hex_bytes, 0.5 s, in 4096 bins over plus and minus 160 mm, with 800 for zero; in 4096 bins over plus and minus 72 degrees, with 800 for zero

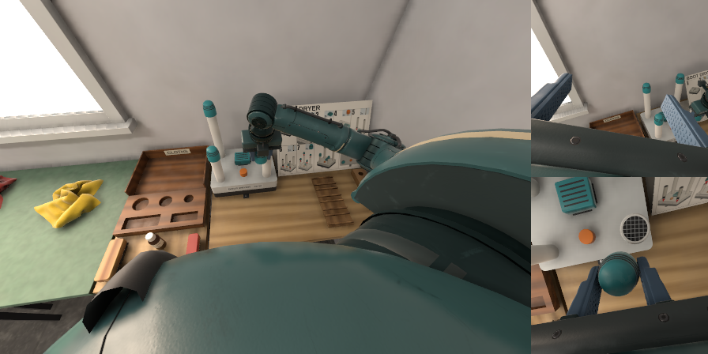R -16 416 434, -4 96 29, 99 0 14, 43. L -329 -1 183, 6 18 98, 92 38 -13, 110. Base. Head -32 50. Camera 1416, 0 77 64, 100 0 0

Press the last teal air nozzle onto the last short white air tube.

92D8FC7E57CD7FB899B25800800800800800800000800800800800800
